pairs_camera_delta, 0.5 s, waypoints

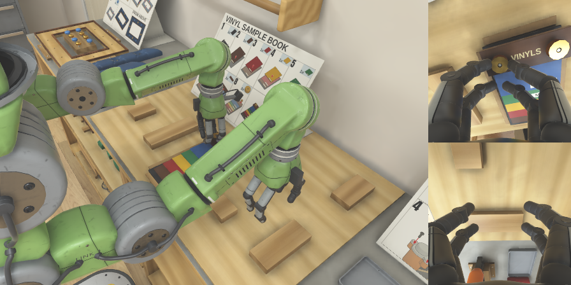R 125 130 708, -2 75 66, 80 -39 46, 71, tips 18 -43 147, 18 43 147, -18 43 146, -18 -43 146. L -10 -19 942, -2 75 66, 33 63 -70, 20, tips 18 18 147, 18 -18 147, -18 -11 145, -18 12 145. Base. Camera 1447, 2 -75 -66

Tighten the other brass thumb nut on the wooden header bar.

R: position x=+0 y=+0 z=+0 grip=+1 thumb thumb_x=+0 thumb_y=+0 thumb_z=+0 index index_x=+0 index_y=+1 index_z=+0 middle middle_x=+0 middle_y=+0 middle_z=+0 ring ring_x=+0 ring_y=+0 ring_z=+0 | L: position x=+1 y=-8 z=+10 rotation rx=-1.0 ry=+32.1 rz=+28.6 grip=-17 thumb thumb_x=+0 thumb_y=-28 thumb_z=-15 index index_x=+0 index_y=+38 index_z=-22 middle middle_x=+0 middle_y=+29 middle_z=-18 ring ring_x=+0 ring_y=-31 ring_z=-17 | base forward=+0 left=+0 turn_left=+0.0
